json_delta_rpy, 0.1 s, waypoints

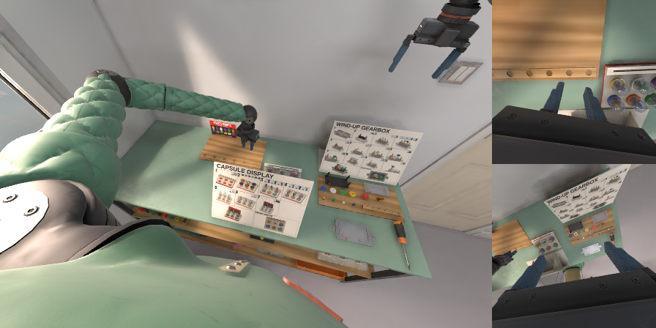R 851 -253 594, 0 0 -100, 0 -100 0, 110. L 737 263 155, 0 0 -100, -11 -99 0, 38. Base. Head 22 52. Camera 137 28 838, 56 23 -79, 37 -93 0

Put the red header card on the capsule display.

{"right": {"position": {"x": 0.0, "y": -0.1, "z": -0.1}}, "left": {"position": {"x": 28.2, "y": 47.5, "z": 9.0}, "rotation": {"roll": 0.4, "pitch": 0.1, "yaw": -13.4}}, "base": {"forward": 0.2, "left": 0.4, "turn_left": 0.0}, "head": {"pan": -0.1, "tilt": -0.2}}
